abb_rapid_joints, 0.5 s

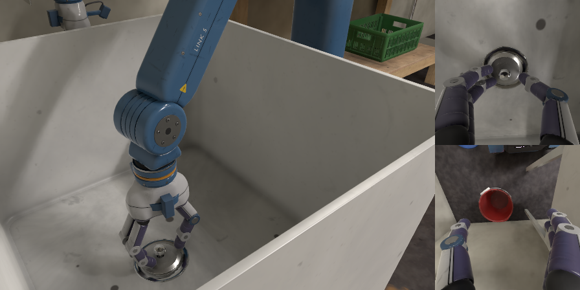R joints 126 -15 95 16 -30 -91, 550 -145 175, 1 -1 -100, 1 100 -1, 126, tips 0 -75 146, 12 74 147, -12 74 147. L joints 94 9 57 -1 -36 -15, 619 303 27, 0 0 -100, -99 13 0, 40, tips 0 28 145, 12 -32 147, -12 -26 146. Torso joints 602. Camera 818 691 502, -52 -66 -54, -79 62 1
T_ROB_R: MoveAbsJ [126.3,-14.6,94.8,15.6,-30.2,-90.7], vmax, fine, tool0;
T_ROB_R: g_MoveTo 126.1;
T_ROB_R: Set_thumb [0.0,-74.9,145.6];
T_ROB_R: Set_index [11.5,74.0,146.6];
T_ROB_R: Set_middle [-11.5,74.1,146.5];
T_ROB_L: MoveAbsJ [94.2,8.6,56.9,-0.8,-36.4,-15.4], vmax, fine, tool0;
T_ROB_L: g_MoveTo 40.0;
T_ROB_L: Set_thumb [0.0,27.7,145.0];
T_ROB_L: Set_index [11.5,-32.5,146.7];
T_ROB_L: Set_middle [-11.5,-26.3,146.3];
Set_torso [602.1];

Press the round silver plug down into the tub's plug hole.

T_ROB_R: Set_index [11.5,73.6,146.8];
T_ROB_R: Set_middle [-11.5,73.6,146.8];
T_ROB_L: MoveAbsJ [97.6,8.8,60.2,-1.7,-36.4,-14.8], vmax, fine, tool0;
T_ROB_L: g_MoveTo 60.1;
T_ROB_L: Set_thumb [0.0,39.5,145.3];
T_ROB_L: Set_index [11.5,-38.1,146.7];
T_ROB_L: Set_middle [-11.5,-38.0,146.2];
